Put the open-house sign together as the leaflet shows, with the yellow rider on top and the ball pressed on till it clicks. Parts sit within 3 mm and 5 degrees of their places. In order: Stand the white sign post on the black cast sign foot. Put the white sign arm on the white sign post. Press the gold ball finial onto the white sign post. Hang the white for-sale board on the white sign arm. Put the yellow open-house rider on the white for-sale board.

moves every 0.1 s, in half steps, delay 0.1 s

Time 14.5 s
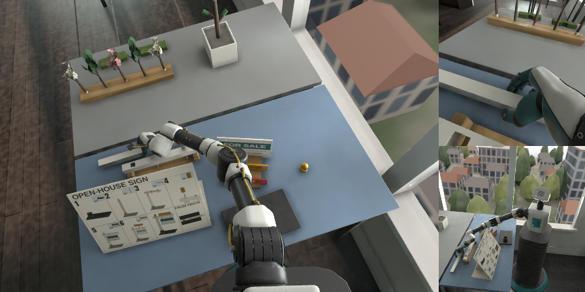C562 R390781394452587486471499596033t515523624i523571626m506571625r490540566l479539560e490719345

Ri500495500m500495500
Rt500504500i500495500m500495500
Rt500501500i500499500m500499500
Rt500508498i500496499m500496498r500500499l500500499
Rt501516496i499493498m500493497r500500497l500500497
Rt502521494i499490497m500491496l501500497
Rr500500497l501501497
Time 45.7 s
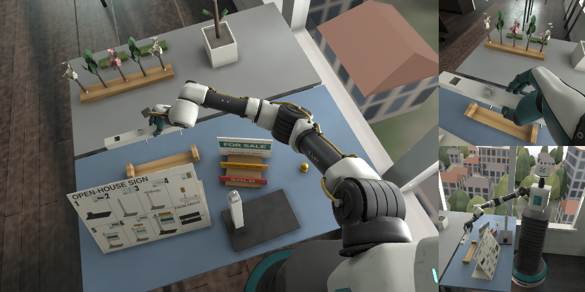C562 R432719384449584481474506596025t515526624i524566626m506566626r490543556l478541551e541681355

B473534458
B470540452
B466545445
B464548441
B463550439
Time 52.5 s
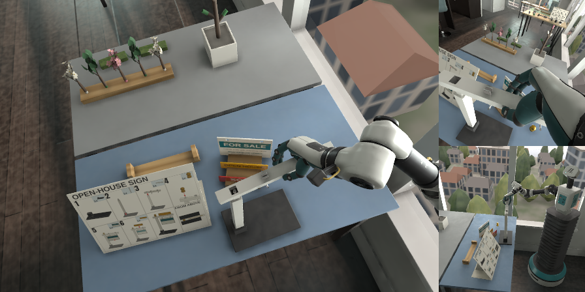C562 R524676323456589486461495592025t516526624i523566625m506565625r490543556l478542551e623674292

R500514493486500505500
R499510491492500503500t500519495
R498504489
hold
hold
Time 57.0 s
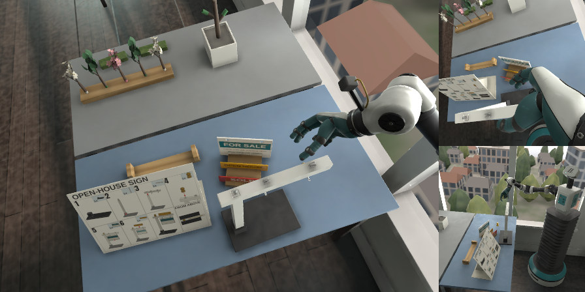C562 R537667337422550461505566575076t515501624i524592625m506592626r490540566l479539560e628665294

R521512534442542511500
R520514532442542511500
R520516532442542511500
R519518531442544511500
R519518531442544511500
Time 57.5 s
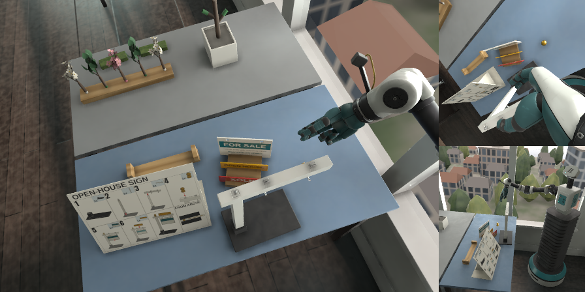C562 R541670346407526474518594530076t515501624i524592625m506592626r490540566l479539560e627665294

R519520531443542512500
R519520531442542511500
R519522531442542511500
R518520529442542511500
R518522529441544514500
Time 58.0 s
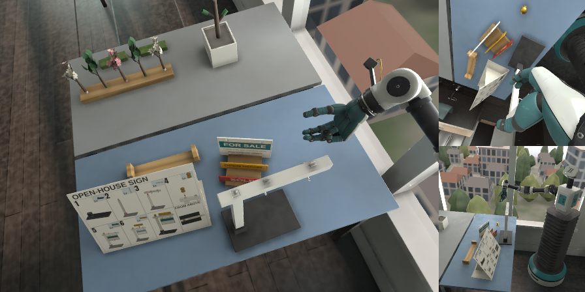C562 R544675354401511497511598482076t515501624i524592625m506592626r490540566l479539560e626667294

R516522527443542512500
R515520526446540513500
R510518522452534511500
R510514518461528510500
R506508513470522506500
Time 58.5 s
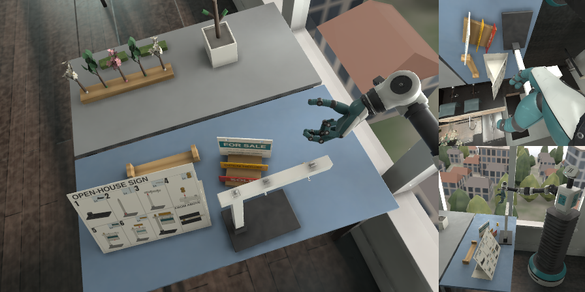C562 R548680362403506524491581442076t515501624i524592625m506592626r490540566l479539560e625670293

R507504507479516505500
R504500502488508504500
hold
hold
hold
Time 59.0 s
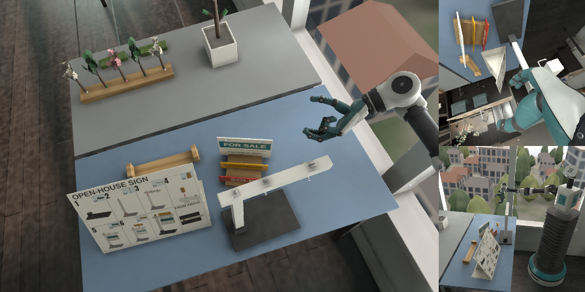C562 R549681364405507531484574435076t515501624i524592625m506592626r490540566l479539560e625670293

R499500496
R501510494e497512499
R501524494e498528501
R501542494e498544501
R499552496e497552502
R499552496e497552502
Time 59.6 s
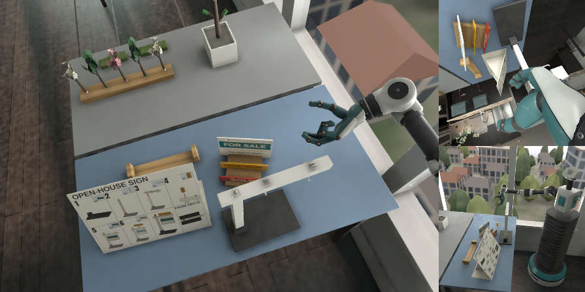C562 R549689364405507530484574435076t515501624i524592625m506592626r490540566l479539560e625677293

R499550496e497550502
R499546496e497548502
R499542496e497546502
R501538497e498544504
R502540496e499544503
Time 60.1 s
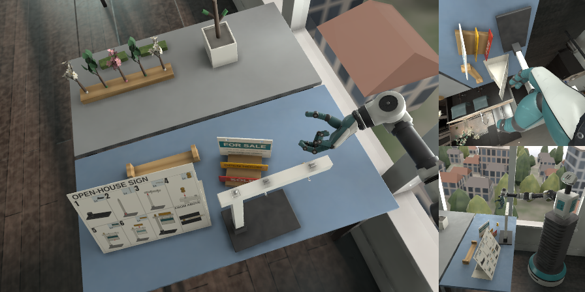C562 R548702364405507530484574435076t515501624i524592625m506592626r490540566l479539560e626689293

R502538496e499542503
R501536494e499540503
R499534496e499540503
R499536496e501542504
R499536496e502544503
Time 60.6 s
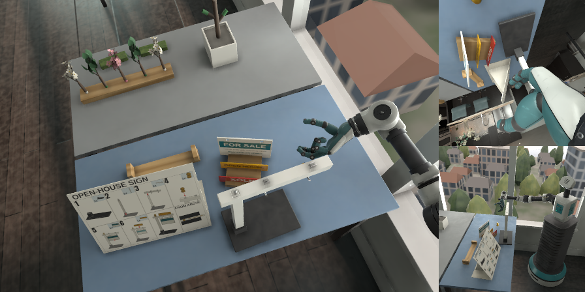C562 R548711364405507530484574435076t515501624i524592625m506592626r490540566l479539560e627699293

R502530496e503540505
R502518496e503530505
hold
R501496494
hold
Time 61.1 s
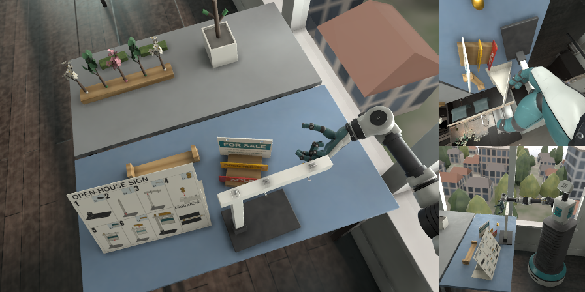C562 R548716364405507530484574435076t515501624i524592625m506592626r490540566l479539560e628705294

hold
hold
R498508497491508504500
R494516499477516509500
R489528502463526513500
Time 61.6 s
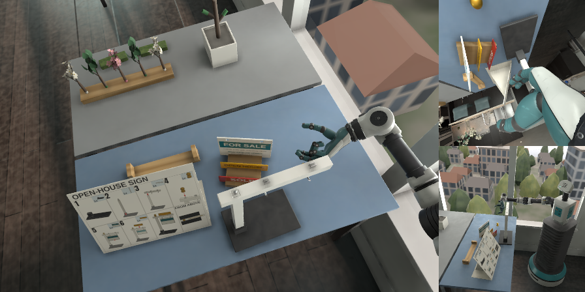C562 R548717364406506535479569431076t515501624i524592625m506592626r490540566l479539560e629706294

R488534504454532517500
R483542504447538522500
R483542504444540524500
R482544505443542527500
R482540505443542527500
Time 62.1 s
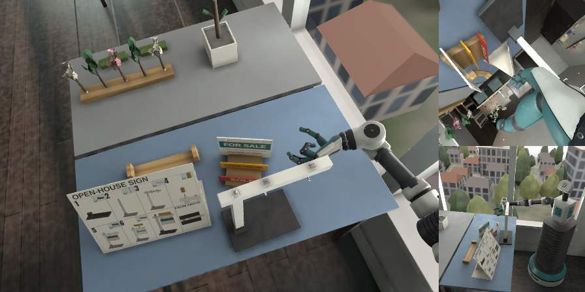C562 R545727367419511558447530420076t515501624i524592625m506592626r490540566l479539560e630714290

R483542504443544527500
R483540504444544529500
R482542502447546529500
R480540502450548527500
R480536499454552525500
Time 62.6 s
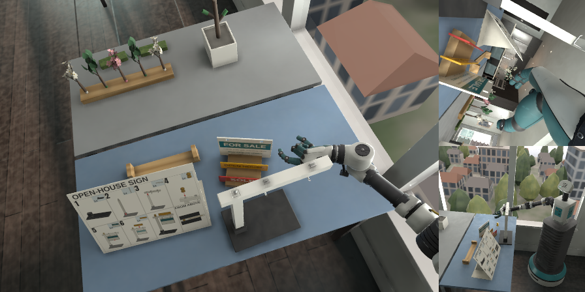C562 R541739370440527576420481444076t515501624i524592625m506592626r490540566l479539560e632724283

R481532494455554523500
R481528486462558519500
R482524481467558513500
R489518476471560510500
R499516474468560510500
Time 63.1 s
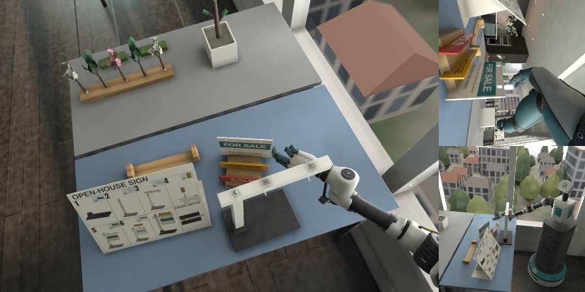C562 R538748367478549584410457501076t515501624i524592625m506592626r490540566l479539560e631735275

R516514477461558517500
R531520481455552526500
R550524488452546533500
R560528492453542537500
R567526498453538542500
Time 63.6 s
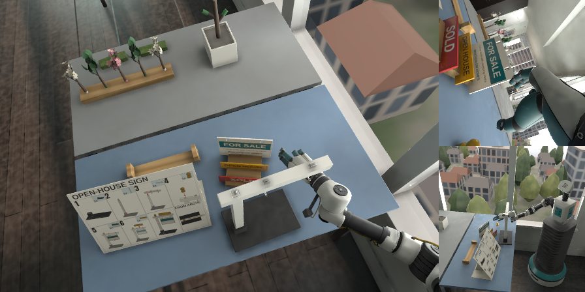C562 R547754363493573568429449548076t515501624i524592625m506592626r490540566l479539560e632737272

R565528499455536543500
R559526501461532539500
R549522500468526532500
R537516501475520524500
R524508500482514517500
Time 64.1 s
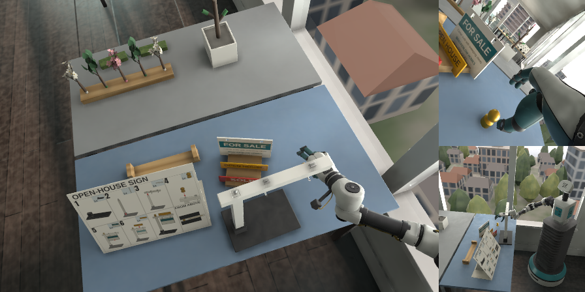C562 R560762363483587546460451578076t515501624i524592625m506592626r490540566l479539560e644726276

R512502499491508508500
hold
R501496497500500500500
hold
hold
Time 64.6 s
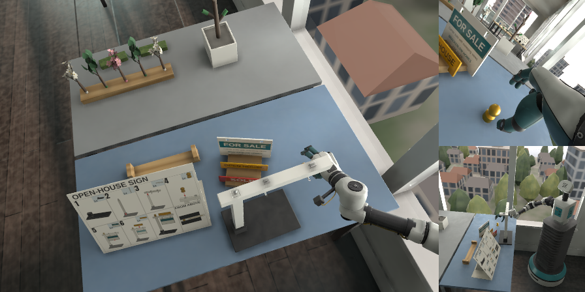C562 R562762363481588543464453581076t515501624i524592625m506592626r490540566l479539560e646724277

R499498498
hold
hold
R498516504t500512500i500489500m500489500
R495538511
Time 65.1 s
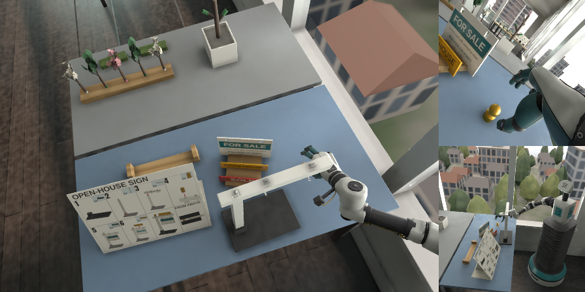C562 R561763364481588543464453581072t515503624i524590626m506590626r490540566l479539560e645726276

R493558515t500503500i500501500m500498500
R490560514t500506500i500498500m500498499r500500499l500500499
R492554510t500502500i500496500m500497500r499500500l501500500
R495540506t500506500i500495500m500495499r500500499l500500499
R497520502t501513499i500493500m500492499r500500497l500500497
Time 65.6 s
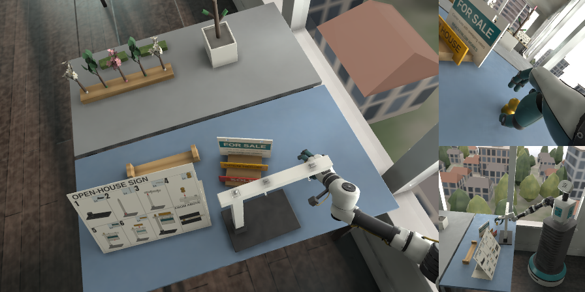C562 R560777367481588543464453581053t515513624i524581626m506581625r490540566l479539559e635738270

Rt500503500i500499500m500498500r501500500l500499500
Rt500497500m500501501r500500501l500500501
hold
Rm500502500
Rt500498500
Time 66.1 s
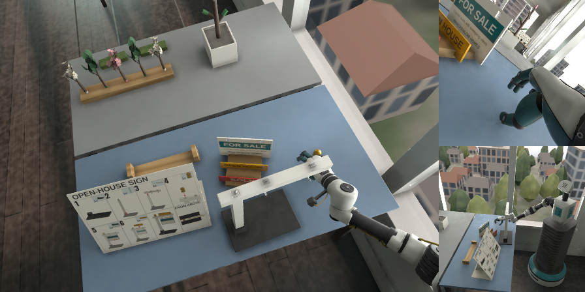C562 R559778367481588543464453581051t515514624i524580626m506580625r490540566l478539559e634739270

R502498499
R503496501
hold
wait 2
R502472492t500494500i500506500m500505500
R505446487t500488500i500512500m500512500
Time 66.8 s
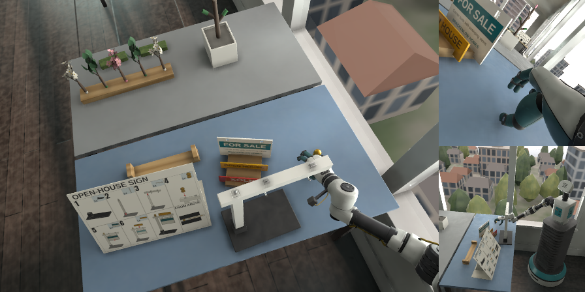C562 R560777367481588543465453581054t515512624i524582626m506582625r490540566l478539559e635738270

R508422483
R508414480500502500500
R504398481500508500500
R503394486501514497500
R520432515502528499500
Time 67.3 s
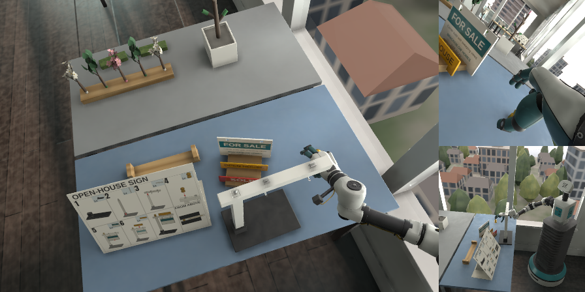C562 R561758364482588544467453582076t515502624i524592626m506592625r490540566l478539559e646721279

R546482546502540499500
R556528561498542501500
R551544557498532501500
R538544542498522501500
R528532527500516500500
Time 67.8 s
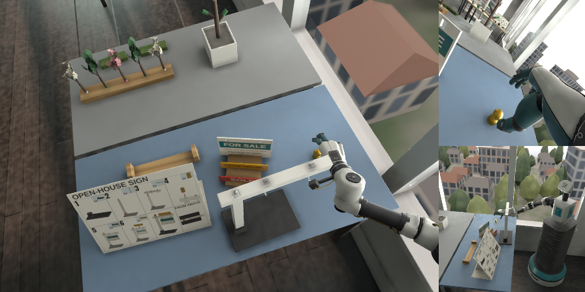C562 R572759375495588546490453588076t515501624i524592626m506592625r490540566l478539559e638728278

R513514513
hold
hold
hold
R499518503t500512500i500489500m500488500
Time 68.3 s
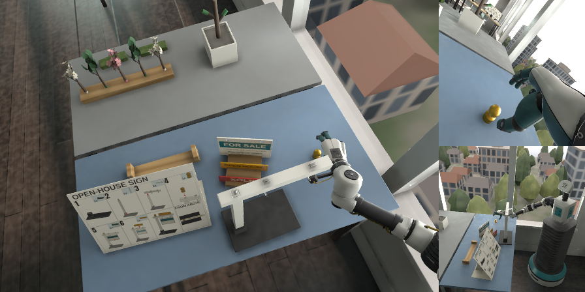C562 R574762377497589546495453588076t515501624i524592626m506592625r490540566l478539559e636730277

R501540509
R501560512i500490500m500494500
R499558513t500505500i500499500m500498500
R498554511t500501500i500499500m500498500
R498540508t500505499i500496499m500495499l501500499
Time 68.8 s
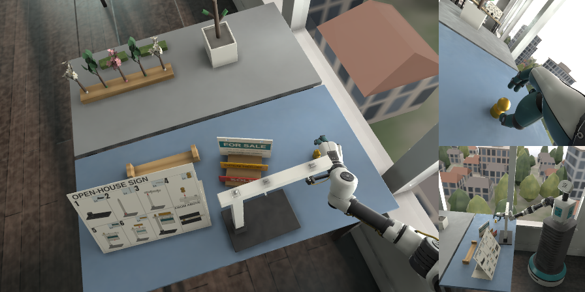C562 R574775381497589546495454588053t515514624i524582626m506582625r490540566l478539559e628737274

R499520503t500499500i500500499m500499500l501500500
Ri500500499
R501496497i500502500
Rt500499500
hold
Rt500505500i500495501m500495500
hold
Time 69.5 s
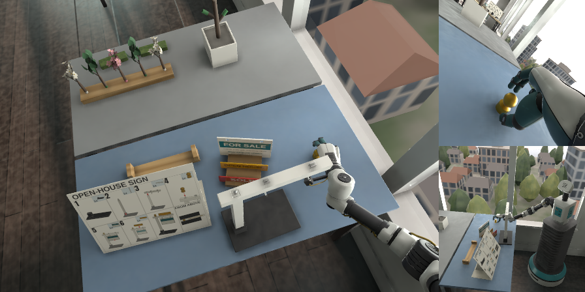C562 R574778381497588546495453588051t515514624i524580625m506580625r490540566l479539559e626738273

Rt500505500i500495500m500495500
Rt500504500i500494500m500495500
Rt500504500i500494500m500495500
Rt500504500i500495500m500495500
Rt500504500i500494500m500495500
